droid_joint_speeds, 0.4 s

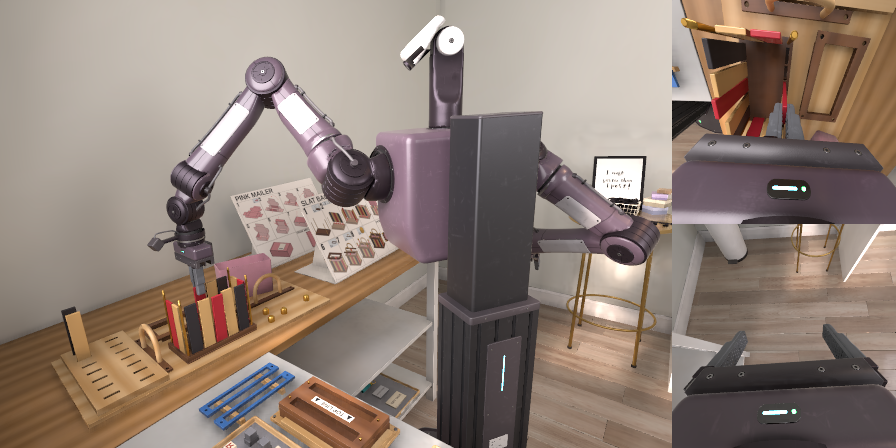R joints -49 31 12 126 25 -60 51, 322 -478 -6, 40 -55 -73, -81 -59 0, 110. L joints 141 20 114 114 32 28 71, 252 569 135, 0 0 -100, 88 48 0, 5. Torso joints 663. Base. Camera -721 499 542, 92 -28 -27, -31 -95 -6

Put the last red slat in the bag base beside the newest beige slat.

[0.00, 0.00, 0.00, 0.00, 0.00, 0.00, 0.00, 0.00, 0.00, 0.00, 0.00, 0.00, 0.00, 0.00, 0.00, 0.82, 0.000, 0.000, 0.000, 0.000]
